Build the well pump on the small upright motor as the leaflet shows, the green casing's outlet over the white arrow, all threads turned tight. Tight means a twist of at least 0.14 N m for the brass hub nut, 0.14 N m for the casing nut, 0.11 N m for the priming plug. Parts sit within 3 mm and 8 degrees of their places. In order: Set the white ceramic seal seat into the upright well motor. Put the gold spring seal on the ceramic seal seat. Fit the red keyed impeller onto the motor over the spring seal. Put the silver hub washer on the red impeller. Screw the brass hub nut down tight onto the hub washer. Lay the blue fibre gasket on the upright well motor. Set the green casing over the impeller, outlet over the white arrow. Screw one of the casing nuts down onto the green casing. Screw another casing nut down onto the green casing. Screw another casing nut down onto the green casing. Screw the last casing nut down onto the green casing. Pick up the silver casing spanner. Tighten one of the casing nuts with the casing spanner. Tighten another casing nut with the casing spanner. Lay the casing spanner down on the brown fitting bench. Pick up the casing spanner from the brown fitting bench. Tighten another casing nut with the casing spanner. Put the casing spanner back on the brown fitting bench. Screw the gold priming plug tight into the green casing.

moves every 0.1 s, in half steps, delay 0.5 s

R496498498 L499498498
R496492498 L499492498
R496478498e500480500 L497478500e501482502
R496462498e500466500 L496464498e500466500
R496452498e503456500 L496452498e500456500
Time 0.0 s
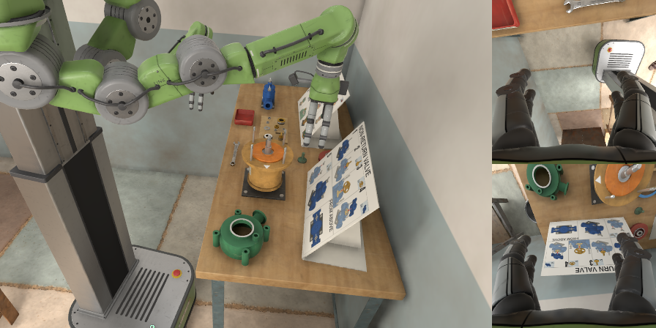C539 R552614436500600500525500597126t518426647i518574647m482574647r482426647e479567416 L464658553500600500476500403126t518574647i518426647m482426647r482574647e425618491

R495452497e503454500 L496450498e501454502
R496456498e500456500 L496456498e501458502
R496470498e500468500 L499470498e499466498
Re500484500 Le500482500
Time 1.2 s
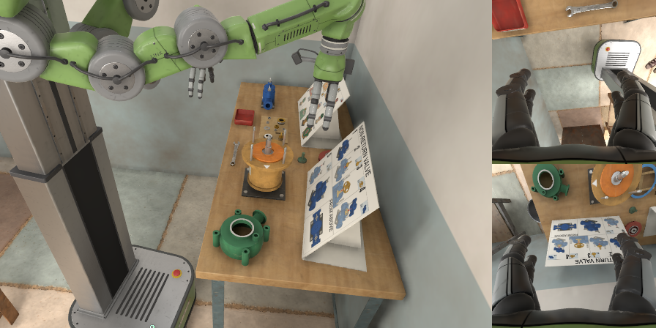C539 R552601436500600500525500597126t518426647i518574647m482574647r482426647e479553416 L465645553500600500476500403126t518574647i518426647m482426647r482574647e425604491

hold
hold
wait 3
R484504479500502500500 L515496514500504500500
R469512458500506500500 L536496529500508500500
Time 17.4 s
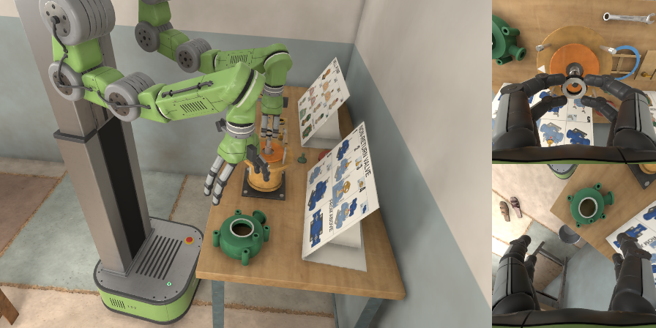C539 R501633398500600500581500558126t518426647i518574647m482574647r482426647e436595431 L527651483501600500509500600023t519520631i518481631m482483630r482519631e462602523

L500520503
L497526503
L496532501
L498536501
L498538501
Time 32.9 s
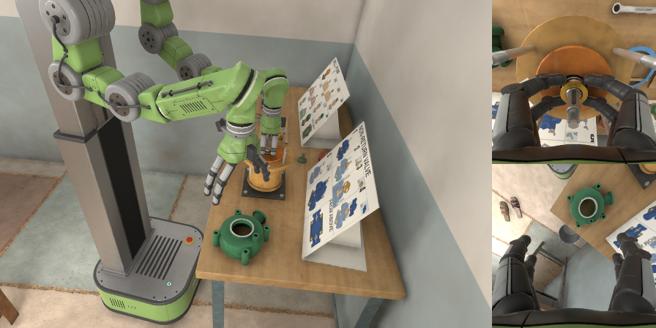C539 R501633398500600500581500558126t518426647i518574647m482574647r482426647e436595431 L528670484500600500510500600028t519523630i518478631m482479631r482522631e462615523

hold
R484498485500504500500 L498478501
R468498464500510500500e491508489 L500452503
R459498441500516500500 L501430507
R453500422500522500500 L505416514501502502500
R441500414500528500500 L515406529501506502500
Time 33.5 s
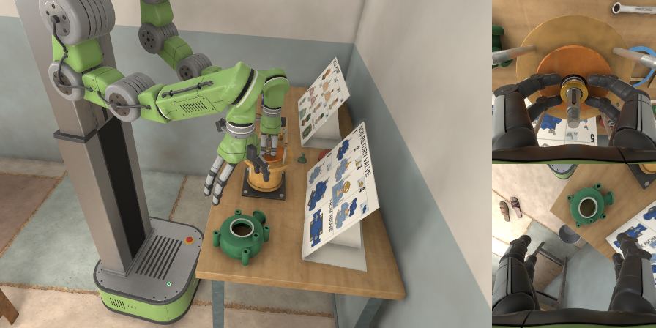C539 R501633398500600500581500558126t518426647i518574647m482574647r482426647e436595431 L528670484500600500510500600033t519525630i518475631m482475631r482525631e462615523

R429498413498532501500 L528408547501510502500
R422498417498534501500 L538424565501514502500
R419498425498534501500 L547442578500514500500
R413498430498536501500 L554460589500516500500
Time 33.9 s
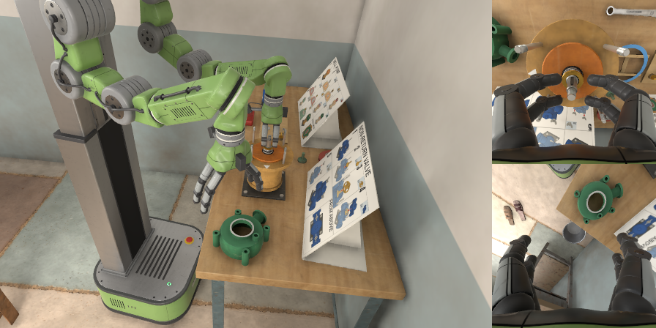C539 R493633386500600500588499548126t518426647i518574647m482574647r482426647e434596427 L529656485501600499511500599033t519525630i518475631m482475631r482525631e463609523

R408498434498536501500 L556476592501516502500
R405498440498536501500 L552490587501512502500
R400498444498536501500 L547496575502510499500
R396498450498536501500 L536498559502508499500
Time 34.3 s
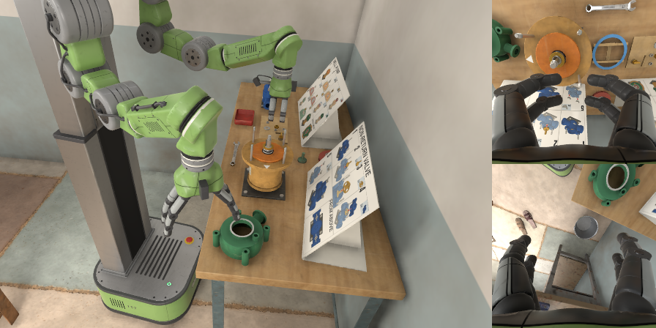C539 R477633367500600501597500525126t518426647i518574647m482574647r482426647e429596422 L537639498501600499520501598033t519525630i518475631m482475631r482525631e468599526

R394498457498536501500 L523498541
R390498466498534501500 L510498523500502497500
R390498471498532501500
R396500482498526501500
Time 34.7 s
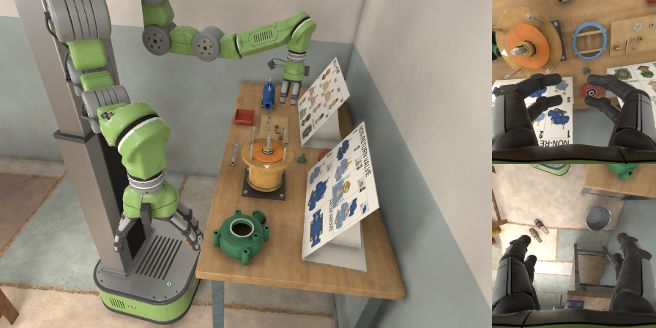C539 R457633353501600501600500497126t518426647i518574647m482574647r482426647e423596417 L549636516499600499530501595033t519525630i518475631m482475631r482525631e476594532

R410500491500522503500
R431502494501516502500
R452502494500510500500
R476500497
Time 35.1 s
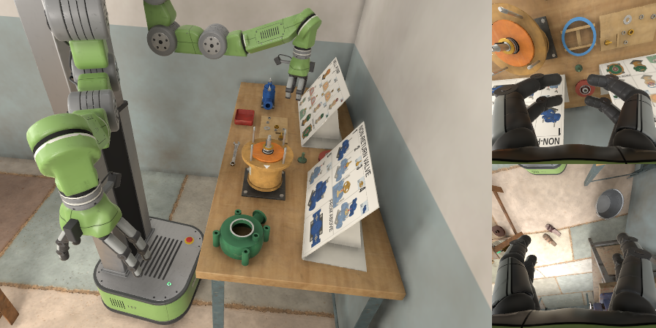C539 R433633344501600500596499472126t518426647i518574647m482574647r482426647e416597414 L552636522500600499532501595033t519525630i518475631m482475631r482525631e478593534

hold
hold
hold
hold
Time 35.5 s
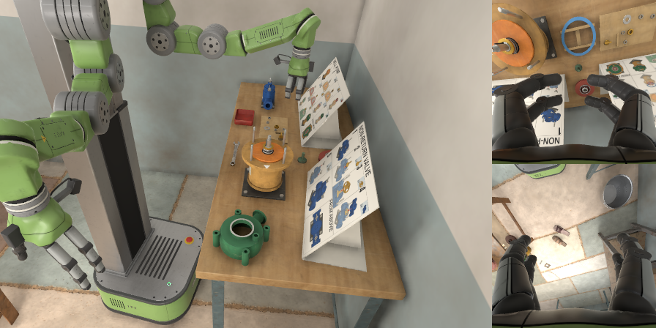C539 R417634342501600501592499460126t518426647i518574647m482574647r482426647e412597414 L552636522500600500532500595033t519525630i518475631m482475631r482525631e478593533

R497498503
R495498504
R498498504
hold
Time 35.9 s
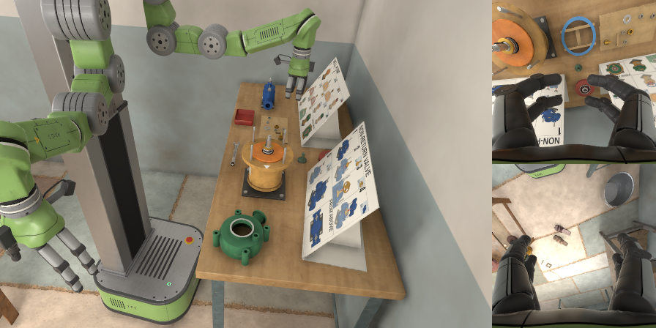C539 R417634341501600500591500459126t518426647i518574647m482574647r482426647e412597414 L552636522500600500532500595033t519525630i518475631m482475631r482525631e478593533

hold
hold
B502501500
R497498503 B510502500
B520505500
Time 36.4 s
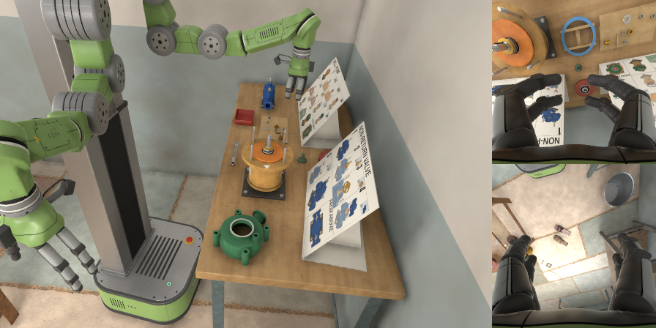C539 R417633342500600500591500459126t518426647i518574647m482574647r482426647e412597414 L552636522500600500532500595033t519525630i518475631m482475631r482525631e478593533

B530507500
B539509500
B546510500
B550512499
B551512499
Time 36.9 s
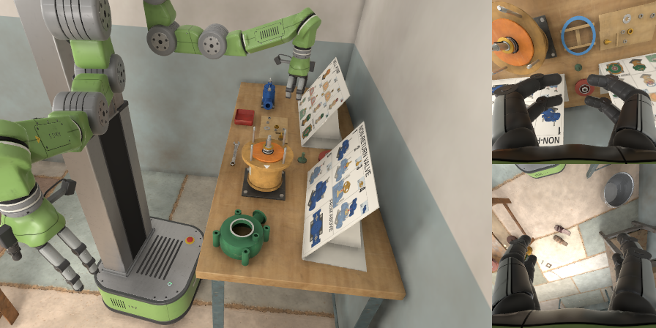C539 R418633342501600500591499459126t518426647i518574647m482574647r482426647e416597414 L554635522501600500532500595033t519525630i518475631m482475631r482525631e483593533

B550511499
B547511500
B542510500
B534508500
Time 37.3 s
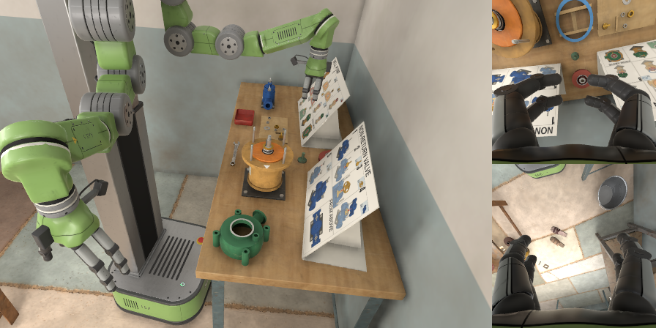C539 R437633341501600500591500459126t518426647i518574647m482574647r482426647e436597414 L573636522501600500532500595033t519525630i518475631m482475631r482525631e502593533

B525505500
B515503500
hold
hold
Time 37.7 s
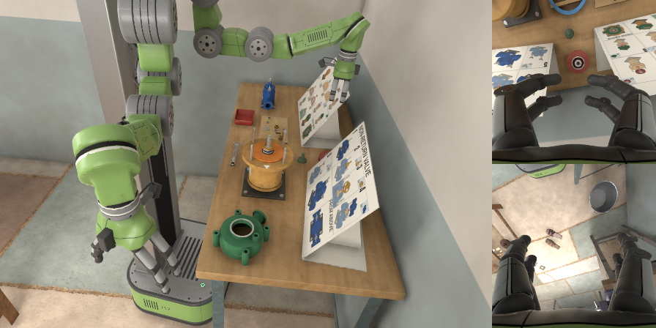C539 R460634341500600500591500459126t518426647i518574647m482574647r482426647e457597413 L596636521500600500532500595033t519525630i518475631m482475631r482525631e523593533

R493498501500500500500
hold
hold
hold
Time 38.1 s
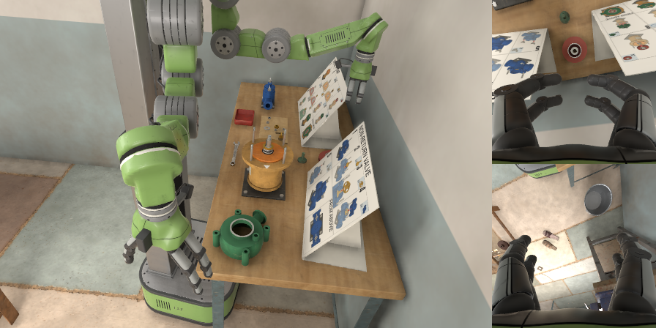C539 R470633341500600500591500459126t518426647i518574647m482574647r482426647e464597413 L606636521500600499532500595033t519525630i518475631m482475631r482525631e530593533

hold
hold
hold
R494498502 L494480502500518500500i500499500r500501500
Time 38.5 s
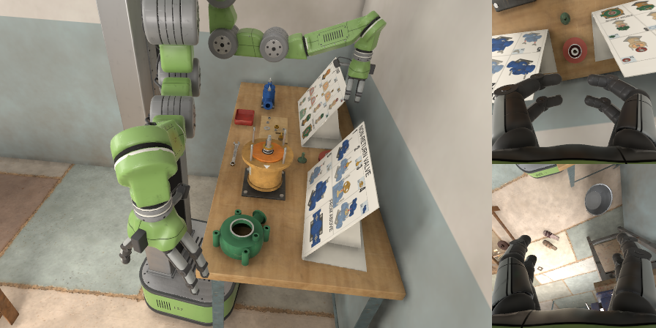C539 R468633341500600500591500459126t518426647i518574647m482574647r482426647e464597413 L604635521501600500532500595033t519525630i518475631m482475631r482525631e531593532

L497468503500540500500t500506501i500494500m500494500r500506500
L500468503502568499500t500510505i500488506m500488506r500512506
L500476503500592500500t500513510i500484513m500484513r500514512
L498482501500602500500t500517514i500482514m500482514r500518514
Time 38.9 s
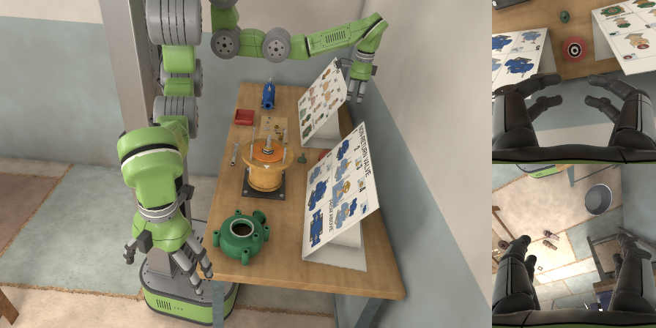C539 R469633341500600500591500459126t518426647i518574647m482574647r482426647e464597413 L605636520500600500532500595033t519525630i518475631m482475631r482525631e531593532

L495484504500604500500t500518511i500485509m500485509r500515509
L491484505500604500500t500518506i500483504m500483504r500518505e497488500
L491484505500602500500t500516501i500483501m500483501r500518501e498500501
L490490506500604500500t500515499i500485500m500485500r500515500e496500501
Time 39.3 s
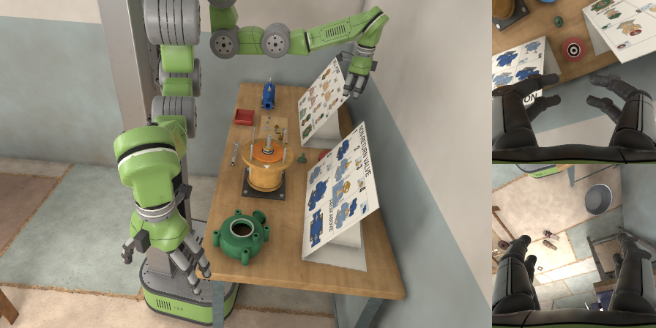C539 R469633341500600500591500459126t518426647i518574647m482574647r482426647e464597413 L605630521501600500566500575049t519532634i518467634m482467634r482533634e531587532

L488494508500604500500i500491500m500491500e494502502
Re500498500 L489504509500604500500t500506500r500504500e494512502
L492510507500604500500t500502500e494510502
Re500496500 L493512504500604500500t499500500e496510501
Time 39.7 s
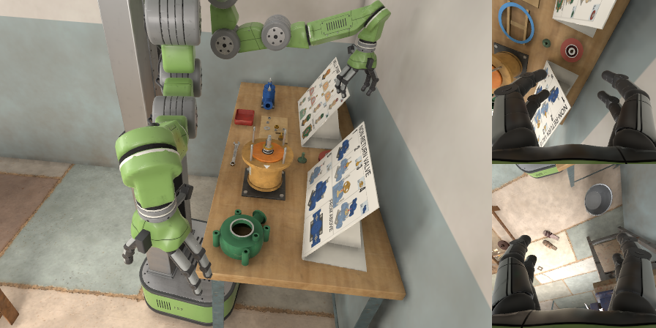C539 R469634341500600500591500459126t518426647i518574647m482574647r482426647e464597413 L604627521500600500600500507093t519555647i518445647m482445647r482555647e530584533

Re500496500 L493512504500604500500e496512501
L494516505500604500500t500499500e496508501
Re500498500 L495518504500602500500e496510501
L495526504499594498500
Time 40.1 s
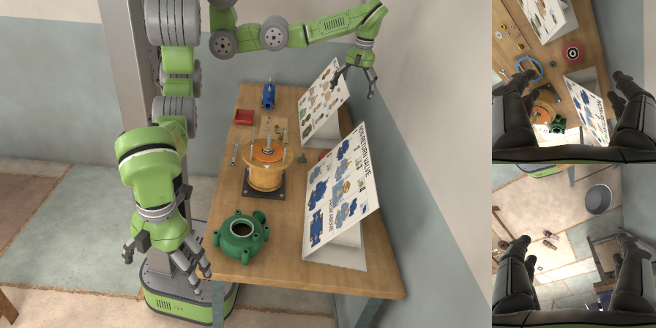C539 R469633341500600500591500459126t518426647i518574647m482574647r482426647e464597413 L602627522500600500575500434118t519568646i518433647m482433647r482567647e528585533

L495536504499580498500
L497550503500548500500
L497566503
L497574503
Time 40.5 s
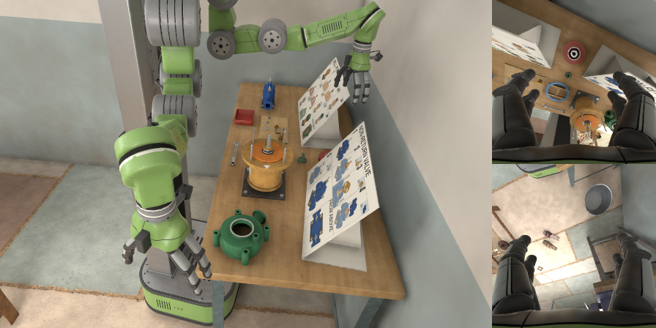C539 R469633341500600500591500459126t518426647i518574647m482574647r482426647e464596413 L601630523500600500506500400118t518567646i518433647m482433647r482567647e527587533

L498576504
L500576503
L498574501
L498574501
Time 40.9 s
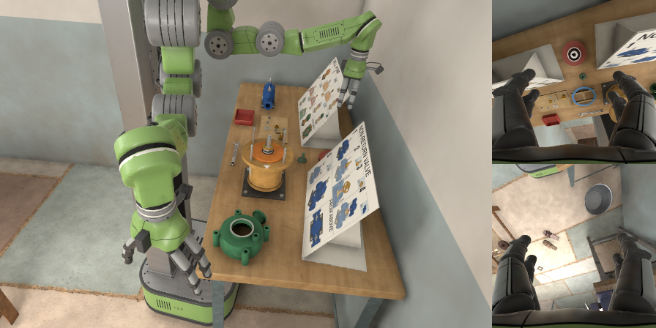C539 R469633341500600500591500459126t518426647i518574647m482574647r482426647e464596413 L601640523500600500459500409117t519567646i518433647m482433647r482567647e526592534

L497576503
L498574501
L498574501
L498574501
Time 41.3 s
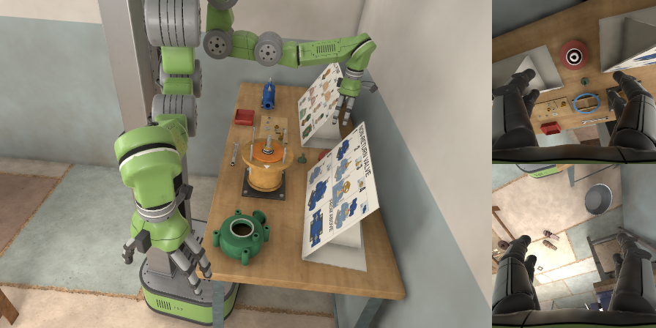C539 R469633341500600500591500459126t518426647i518574647m482574647r482426647e464596413 L601657523499600500459500409117t519567646i518433647m482433647r482567647e525600534

L498572501
L500562503
L498548504
L498526501
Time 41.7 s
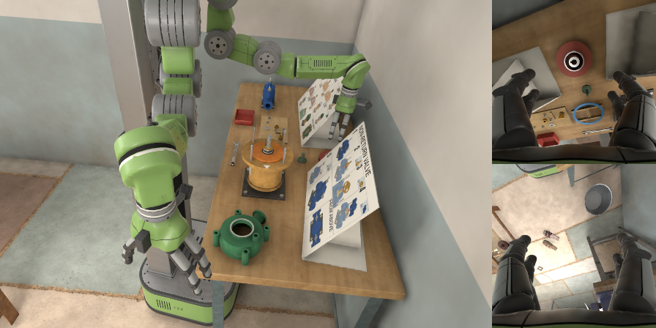C539 R469633341500600500591500459126t518426647i518574647m482574647r482426647e464596413 L601673523499600500459500409117t519567646i518433647m482433647r482567647e525607534

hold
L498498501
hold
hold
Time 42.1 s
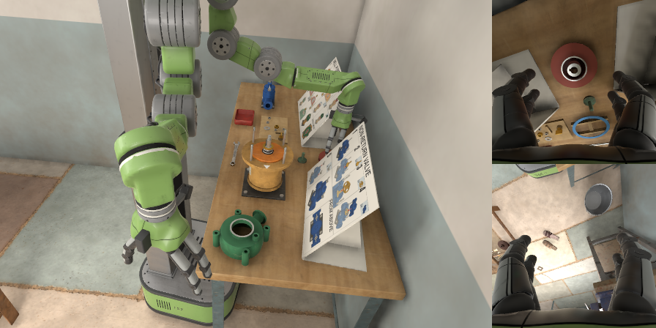C539 R469633341500600500591500459126t518426647i518574647m482574647r482426647e464596413 L601688523499600500459500409117t519567646i518433647m482433647r482567647e526612534

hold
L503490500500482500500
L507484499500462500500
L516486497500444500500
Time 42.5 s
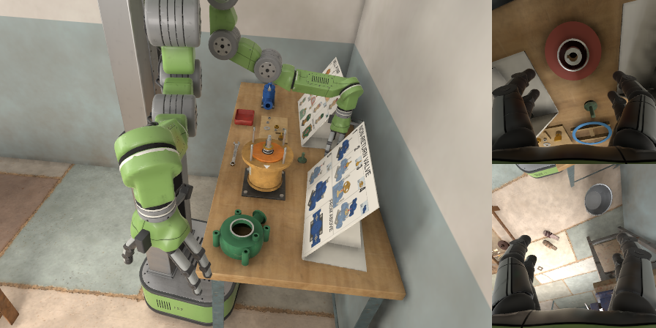C539 R469633341500600500591500459126t518426647i518574647m482574647r482426647e464596413 L600691523500600500459500409117t519567646i518433647m482433647r482567647e526612534

L522492494500430500500
L525496492500418500500
L526498490499412498500e526488493
L527498492500408497500
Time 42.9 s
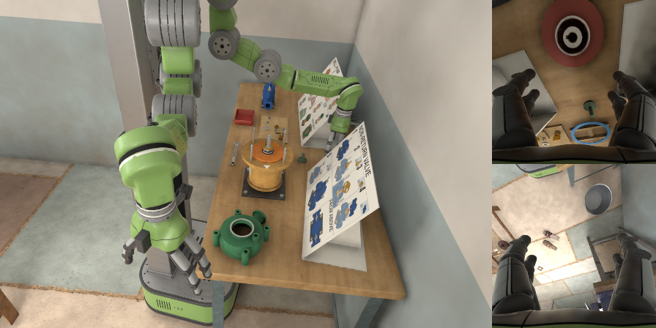C539 R469633341500600500591500459126t518426647i518574647m482574647r482426647e464596413 L601689523500600500468500405117t519567646i518433647m482433647r482567647e526612533

L526498493500410500500
L525500492500418500500
L525502492499430498500
L520510493499452498500
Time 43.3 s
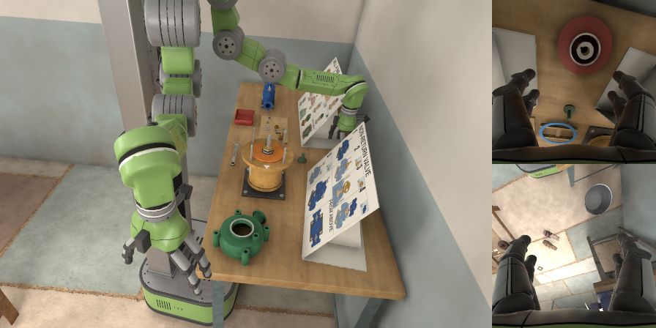C539 R469633341500600500591500459126t518426647i518574647m482574647r482426647e464596413 L606688521500600500523500403117t519567646i518433647m482433647r482567647e532611532

L516516497499474498500
L507510499500488500500
Re502508496 L501502502e506496498
hold
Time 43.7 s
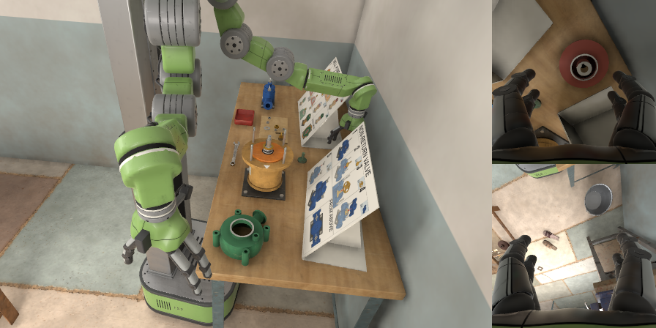C539 R469633341500600500591500459126t518426647i518574647m482574647r482426647e464596413 L612688519500600500577500436117t519567646i518433647m482433647r482567647e539609531

hold
L500512500500500497500
L503530500500498497500
L503538500500496500500
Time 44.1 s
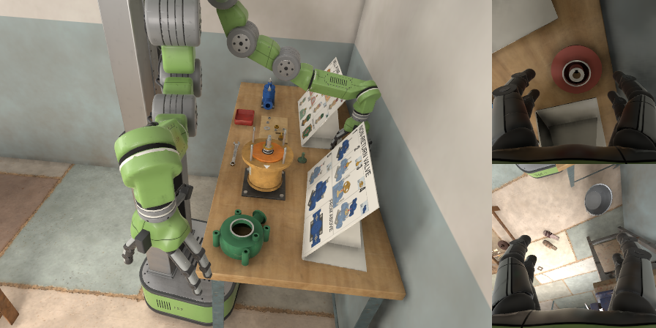C539 R469633341500600500591500459126t518426647i518574647m482574647r482426647e464597413 L616691518500600500588500452117t519567646i518433647m482433647r482567647e542608530

L503538500
L501540502
L500538503
L498528501
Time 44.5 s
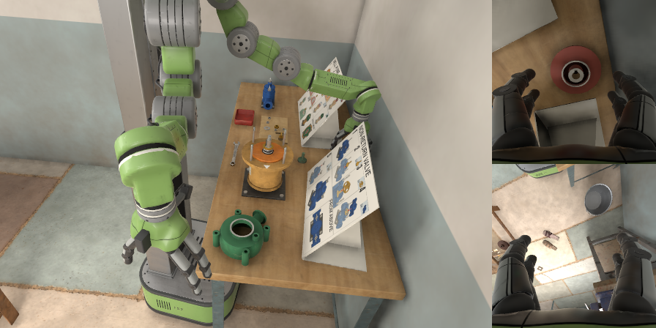C539 R469633341500600500591500459126t518426647i518574647m482574647r482426647e464597413 L616693517501600500588499452117t519567646i518433647m482433647r482567647e543609530

L498520501t500497500i500503500m500503500r500497500e517484498
Lt500491500i500508500m500508500r500492500
Lt500488500i500512500m500512500r500488500
L498498501i500512500m500511500r500489500
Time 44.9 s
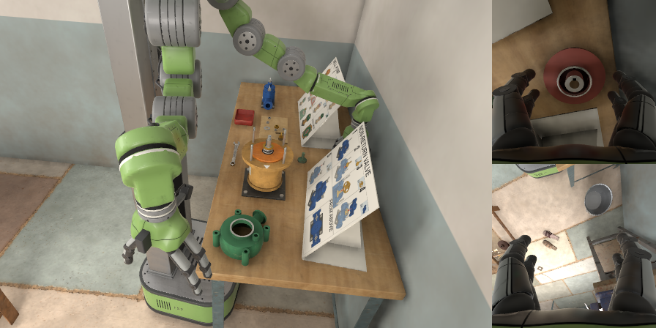C539 R469633341500600500591500459126t518426647i518574647m482574647r482426647e464597413 L617702517500600500589500453117t519567646i518433647m482433647r482567647e547607529

Li500511500m500511500r500488500
Lt500494502i500516501m500517501r500484501
Lt500479502i500535499m500537499r500465499
Lt500467499i500550492m500552492r500449492
